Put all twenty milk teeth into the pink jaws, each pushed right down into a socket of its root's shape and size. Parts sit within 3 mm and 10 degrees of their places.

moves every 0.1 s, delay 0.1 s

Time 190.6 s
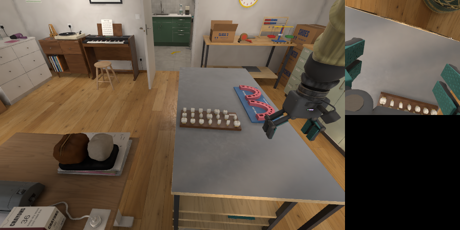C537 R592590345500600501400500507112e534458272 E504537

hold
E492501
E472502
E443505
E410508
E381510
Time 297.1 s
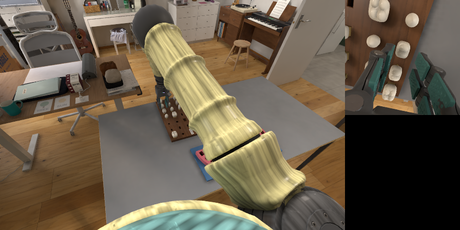C545 R484680457500600500406500467037e486538372 E470545

R500499499
hold
hold
hold
R501499500
hold
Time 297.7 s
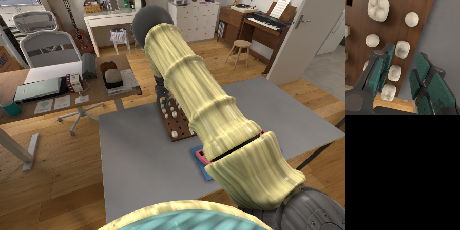C545 R484679457500600500406500467037e487538372 E470545

hold
hold
R501504500
R503510501
R502515501
R501517500
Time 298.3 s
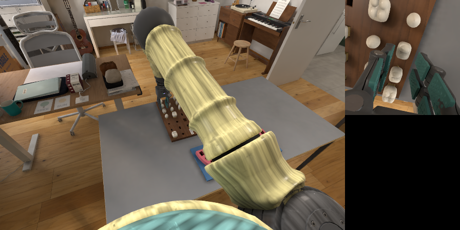C545 R485683458500600500406500467037e487541373 E470545

R500516499
R500513499
R500507500
R500503500
hold
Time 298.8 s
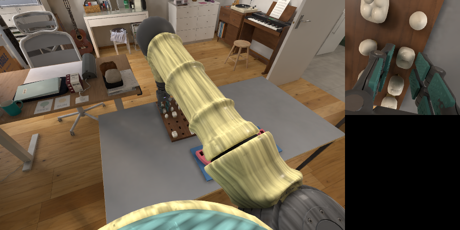C545 R485689458500600500406500467037e488545375 E470545

R499499499500500500463
hold
hold
hold
hold
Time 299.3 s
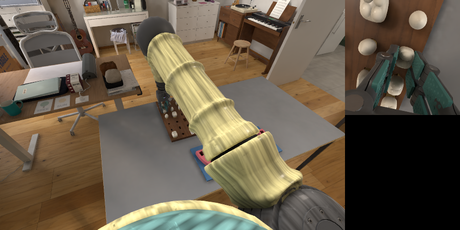C545 R485689458500600500406500467023e487545375 E470545

hold
R500493500
R500484500
R500473500e498482494
R502466498e499476492
R513461495499501500500e505467490
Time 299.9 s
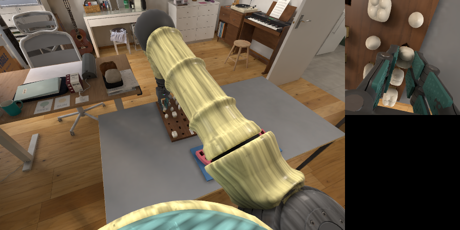C545 R486677457500600501406500467023e487537372 E470545

R527461490499503500500
R540471485500504500500
R549483482500504500500
R553492480499503500500
R554497480499503500500
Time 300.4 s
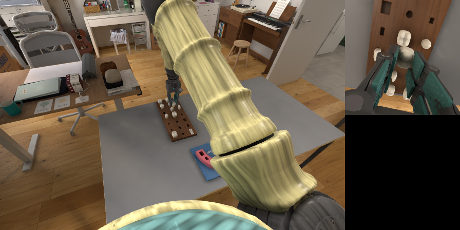C545 R507666450499600501404499473023e499519370 E470545

R554499480499504500500e529485503
R553499480500504500500
R552499480500503499500
R553499480500503499500
R554499480500504500500
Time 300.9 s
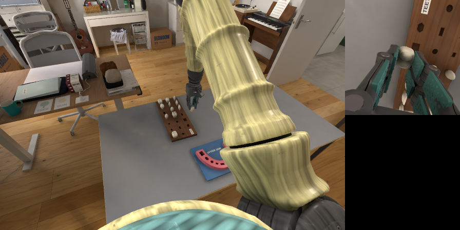C545 R536666439499600501402499479023e518511371 E470545

R554499479499504500500
R553499480499503499500
R552499480500503499500
R552498480500504500500e536493499
R554499479500504500500
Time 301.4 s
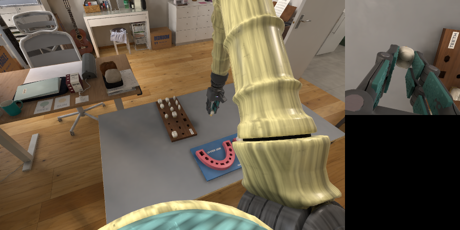C545 R567666427498600500401498487023e539506371 E470545

R553499479500504499500
R553499480500503499500
R553499480500503500500
R553499479500504500500
R553499479500504499500
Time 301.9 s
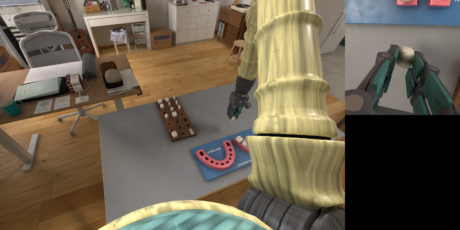C545 R596666415498600501400498493023e562503369 E470545

R553499480499503499500
R552499479499503499500
R552500479500504500500e535503492
R553503480500504500500
R551506481500503499500
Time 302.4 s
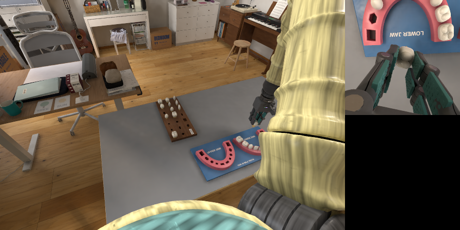C545 R625667405498600500400498500023e582504364 E470545

R541510484500503499500
R529511488500503500500
R517511493500502499500
R507509496
R501504498
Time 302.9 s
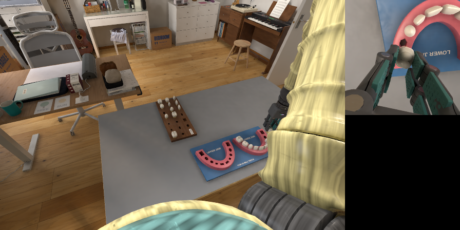C545 R636674400499600500400499503023e592509362 E470545

hold
hold
hold
hold
R498499499
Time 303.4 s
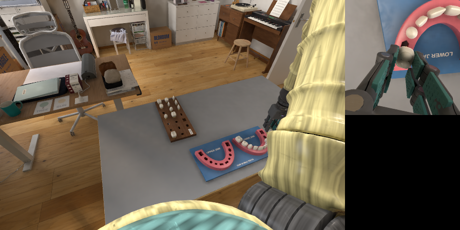C545 R634673399499600500400499503023e591509361 E470545

R498499499
R497500499
R498500499
hold
hold
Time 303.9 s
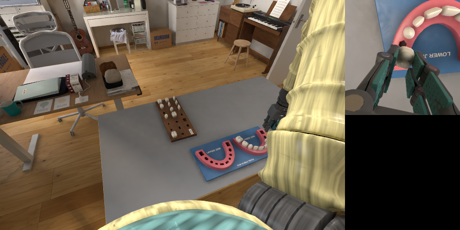C545 R635673399499600500400499503023e593509362 E470545

hold
R502509501500500499500
R503516500499500498500
R502518500
R500516500
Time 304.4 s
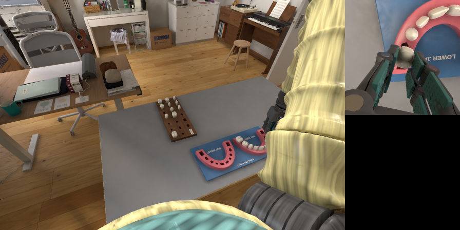C545 R636680400501600499400501503023e593514365 E470545

R498514499
R498514498
R499514498
R499514499
R499508500
